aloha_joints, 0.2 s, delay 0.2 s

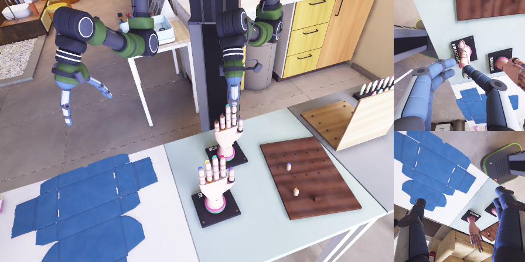R joints 3 14 115 -11 -91 -167, 565 -270 352, -1 0 -100, -94 35 0, 126, tips 0 -75 146, 12 74 147, -12 74 147. L joints -19 -14 134 -18 -87 -156, 387 154 282, -6 1 -100, 98 18 -5, 15, tips 0 17 145, 12 -15 146, -12 -16 147. Torso joints 800. Base. Camera 1031 237 792, -67 -24 -71, -24 97 -10
[-0.323, -0.243, 2.343, -0.315, -1.527, -2.722, 0.12, 0.000, 0.017, 0.145, 0.012, -0.015, 0.146, -0.012, -0.016, 0.147, 0.055, 0.250, 2.011, -0.194, -1.587, -2.914, 1.00, 0.000, -0.075, 0.146, 0.012, 0.074, 0.147, -0.012, 0.074, 0.147, 0.800, 0.000, 0.000, 0.000]

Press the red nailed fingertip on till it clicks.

[-0.322, -0.287, 2.355, -0.302, -1.476, -2.699, 0.13, 0.000, 0.018, 0.145, 0.012, -0.016, 0.146, -0.012, -0.016, 0.147, 0.055, 0.251, 2.009, -0.194, -1.587, -2.914, 1.00, 0.000, -0.075, 0.146, 0.012, 0.074, 0.147, -0.012, 0.074, 0.147, 0.800, 0.000, 0.000, 0.000]
